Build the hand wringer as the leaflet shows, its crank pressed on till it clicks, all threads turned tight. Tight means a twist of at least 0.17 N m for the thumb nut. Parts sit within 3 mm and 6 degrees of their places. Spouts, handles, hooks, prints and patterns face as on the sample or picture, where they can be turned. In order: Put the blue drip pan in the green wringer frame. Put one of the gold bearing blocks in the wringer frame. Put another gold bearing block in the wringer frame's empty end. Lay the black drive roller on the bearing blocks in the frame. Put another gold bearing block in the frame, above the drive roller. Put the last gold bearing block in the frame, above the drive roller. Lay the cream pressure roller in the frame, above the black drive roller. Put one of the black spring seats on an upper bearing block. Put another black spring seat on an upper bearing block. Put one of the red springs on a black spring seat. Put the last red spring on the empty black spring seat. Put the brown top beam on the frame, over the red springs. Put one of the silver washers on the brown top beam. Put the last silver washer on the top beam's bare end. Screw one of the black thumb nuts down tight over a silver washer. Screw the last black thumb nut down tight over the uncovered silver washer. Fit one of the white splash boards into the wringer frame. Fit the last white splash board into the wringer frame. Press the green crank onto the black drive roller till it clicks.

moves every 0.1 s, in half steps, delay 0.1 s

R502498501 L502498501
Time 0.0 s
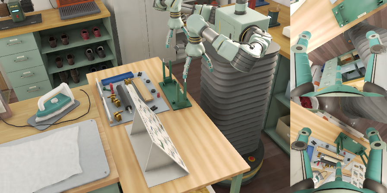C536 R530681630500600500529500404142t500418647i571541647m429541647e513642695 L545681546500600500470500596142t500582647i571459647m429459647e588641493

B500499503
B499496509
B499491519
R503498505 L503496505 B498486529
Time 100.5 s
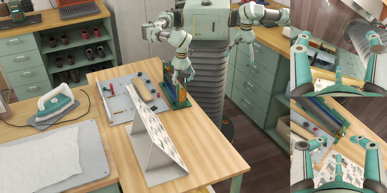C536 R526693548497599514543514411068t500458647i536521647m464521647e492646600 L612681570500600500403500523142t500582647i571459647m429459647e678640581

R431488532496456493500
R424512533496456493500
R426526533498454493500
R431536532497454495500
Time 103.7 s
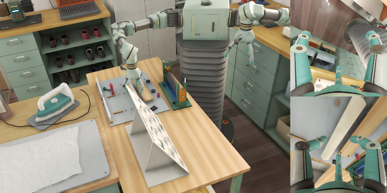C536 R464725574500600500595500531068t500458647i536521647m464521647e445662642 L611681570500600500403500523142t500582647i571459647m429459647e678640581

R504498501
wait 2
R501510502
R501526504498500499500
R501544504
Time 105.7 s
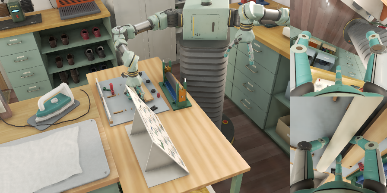C536 R465738574500600500595500531054t500466647i531518647m469518647e446669642 L611681570500600500403500523142t500582647i571459647m429459647e678640581

Rt500510500
Rt500511499i494496499m507495499
Rt500513497i492494498m508494498
Rt500516495i492493498m508492497
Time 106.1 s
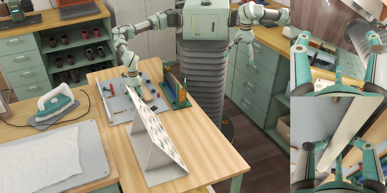C536 R464738574500600499595500531047t500469648i527517647m473517647e446668642 L611681570500600500403500523142t500582647i571459647m429459647e678640581

Rt500518493i492492497m509491496
Rt500518493i492490497m508490496
Ri493489496m507489496
hold
hold
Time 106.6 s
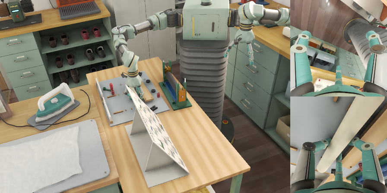C536 R464738574500600500595500531044t500470648i525516647m474516647e446669642 L611681570500600500403500523142t500582647i571459647m429459647e678640581

R504486501
R504474501
R504450501
R508428502
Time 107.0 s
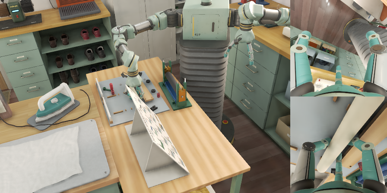C536 R465736574500600500595500531044t500470648i525516647m474516647e445667642 L611681570500600500403500523142t500582647i571459647m429459647e678640581

R527406506500502500500
R554396509
R582402511500504500500
R603414512500504500500
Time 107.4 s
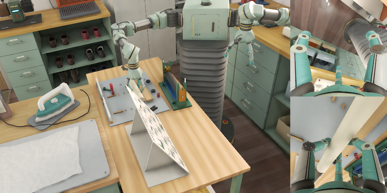C536 R470722575500600500595500530044t500470648i525516647m474516647e446660642 L611681570500600500403500523142t500582647i571459647m429459647e678640581

R615428514500504500500
R619434513500504500500
R620438515500504500500
R622440516
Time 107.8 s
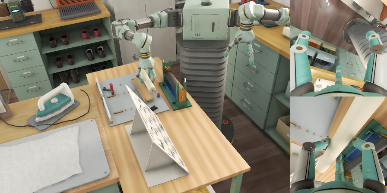C536 R489709577500600499596500528044t500470648i525516647m474516647e450655635 L611681570500600500403500523142t500582647i571459647m429459647e678640581

R622440516500504500500
R618442515
R606448513501504498500
R588456512
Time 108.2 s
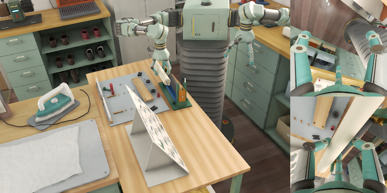C536 R510700579500600499597501526044t500470648i525516647m474516647e458650624 L611681570500600500403500523142t500582647i571459647m429459647e678640581

R566466508
R548476507500502500500
R529482506
R517488505
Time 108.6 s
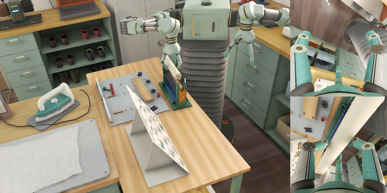C536 R522695580500600499597500525044t500470648i525516647m474516647e464647619 L611681570500600500403500523142t500582647i571459647m429459647e678640581

R507492504
R505494504
hold
hold
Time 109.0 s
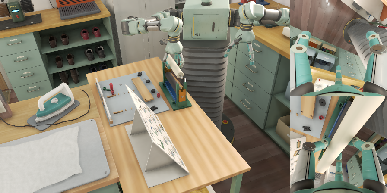C536 R523694581500600499597500524044t500470648i525516647m474516647e464647618 L611681570500600500403500523142t500582647i571459647m429459647e678640581

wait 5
R499496504
hold
hold
R497502503
R497508503
R497514503
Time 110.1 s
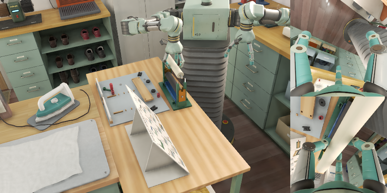C536 R523695581500600499597500524044t500470648i525516647m474516647e464648618 L611681570500600500403500523142t500582647i571459647m429459647e678640581

R499518504
R501534502
R501550502
R501566502
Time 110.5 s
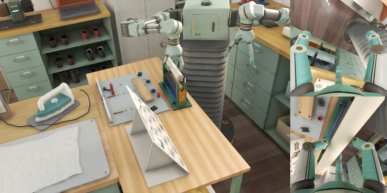C536 R523701581500600500597500524044t500470648i525516647m474516647e464652618 L611681570500600500403500523142t500582647i571459647m429459647e678640581

R499572504
R499564504
R499550504
R501530502
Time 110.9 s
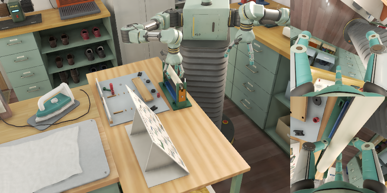C536 R523713581500600500597500524044t500470648i525516647m474516647e463659618 L611681570500600500403500523142t500582647i571459647m429459647e678640581

R501514502
Rt500505498i499497500m501497500
Rt500508497m501495501
Rt500511495m502493500
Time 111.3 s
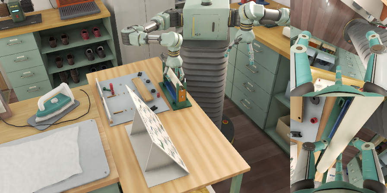C536 R523716581500600500597500524045t500470648i525516647m474517647e463661618 L611681570500600500403500523142t500582647i571459647m429459647e678640581

Rt500514494m504490499
Rt500517493m505488497
Rt500500497i508504500m494498499
Rt500493498i507503500m492499499
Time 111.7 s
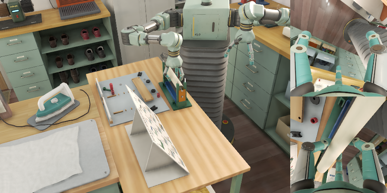C536 R523716581500600500597500525046t500471646i526518648m474517648e463661618 L611681570500600500403500523142t500582647i571459647m429459647e678640581

Rt500492499i508502500
Rt500487501i507504500m491501500
R499500502t500488501i503502500m491504500
R499500502500500500500t500494501i500501500m491507501
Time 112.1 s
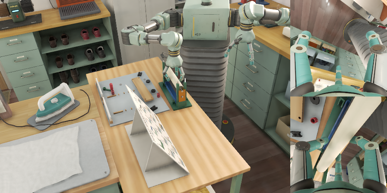C536 R523715581500600499597500524067t500457646i535522648m465519648e463661618 L611681570500600500403500523142t500582647i571459647m429459647e678640581

Rt500500501m496507501
R499498502i500499500m502502500
Rt500502500i501499499m504498499
hold
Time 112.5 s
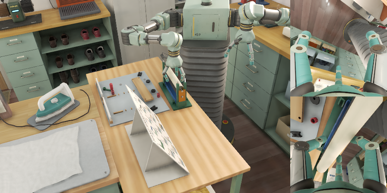C536 R523715581500600500597500525069t500457647i535521647m463523648e463661618 L611681570500600500403500523142t500582647i571459647m429459647e678640581

Rt500501500
Rm501499499
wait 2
R499480504t500505500i496497500m504497500
R498460501
R488434492t500505500i496497500m504497500
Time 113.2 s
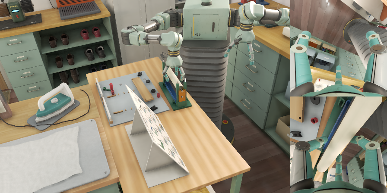C536 R523713581500600499597500525061t500462647i533519647m467520647e463659618 L611681570500600500403500523142t500582647i571459647m429459647e678640581

R475430478500502500500t500505500i500499500m504497500
R449458452t500505500i501500500m504497500
R428502432500504500500t500508498i489494497m511494497
R413540419500504500500t500502500i496498500m502499500
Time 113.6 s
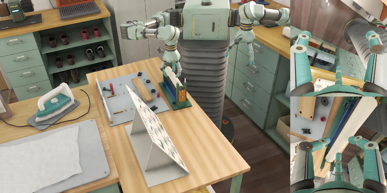C536 R516705574500600500597500523050t500468646i531518646m473516646e462654619 L612681570500600500403500523142t500582647i571459647m429459647e678640581

R409560416500506500500t500506499i492495498m508496498
R411566419t500498501i501501501m497502501
R414568422499504502500
R426560431499504502500
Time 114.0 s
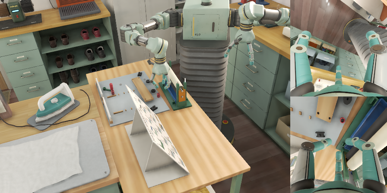C536 R500716559501600500598499521045t500469646i526515646m475515646e462659619 L611681570500600500403500523142t500582647i571459647m429459647e678640581

R439550443
R454536458
R467526470498502501500i501500500
R480514482
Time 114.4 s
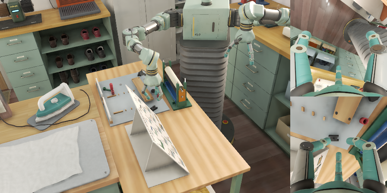C536 R490724550500600501598499519048t500468647i527516646m473516646e465663616 L611681570500600500403500523142t500582647i571459647m429459647e678640581

R488506490
R495502496
hold
hold
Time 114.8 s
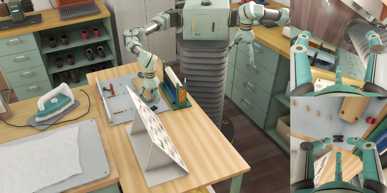C536 R489726548500600500598500519048t500468647i528516646m473516646e465664615 L611681570500600500403500523142t500582647i571459647m429459647e678640581

hold
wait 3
R499512502
R499528502
R499546502500502500500
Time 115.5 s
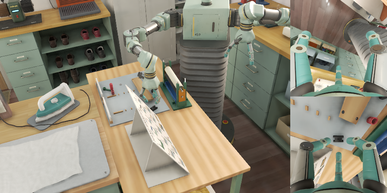C536 R489728548500600500598500519048t500468647i528516646m473516646e465665615 L611681570500600500403500523142t500582647i571459647m429459647e678640581

R499552502
R499550502
R499540502
R501526502
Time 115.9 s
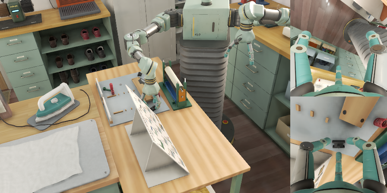C536 R489737548500600500598500518048t500468647i528516646m473516646e466670615 L611681570500600500403500523142t500582647i571459647m429459647e678640581

R501514502
R501506502
hold
hold
